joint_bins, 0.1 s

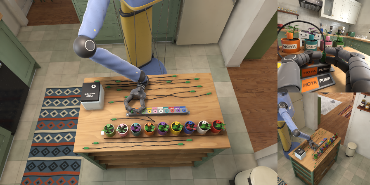R joints 68 49 -127 99 -24 -112 -107, 714 -552 946, 64 -76 -1, -76 -64 6, 7, tips 0 -16 158, 15 12 159, -15 15 160. Torso joints 923. Base. Camera 1196 -735 2071, -45 23 -87, 52 85 -4

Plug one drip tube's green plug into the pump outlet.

128 128 128 128 128 128 128 45 128 128 128 128 128 128 128 129 128 128 128 128 128
